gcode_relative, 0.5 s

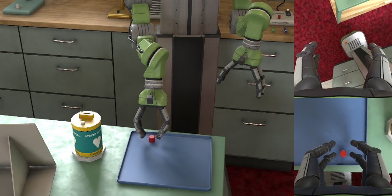R 519 -150 45, 41 -5 -91, -10 -100 1, 37, tips 18 -26 147, 18 27 147, -18 26 147, -18 -27 147. L 358 158 137, 4 -13 -99, -49 -87 10, 126, tips 18 74 147, 18 -74 147, -18 -74 147, -18 74 147. Base. Camera 1657 -122 867, -86 -3 -52, -3 100 -1

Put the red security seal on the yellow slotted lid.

T1 G91 G1 X0.1 Y0.1 Z-13.7 A0.1 B0.1 C-0.1 S13.7
T1 M100 (thumb) 0.0 7.2 -1.0
T1 M100 (index) 0.0 -9.2 -1.5
T1 M100 (middle) 0.0 -7.6 -1.5
T1 M100 (ring) 0.0 7.8 -1.0
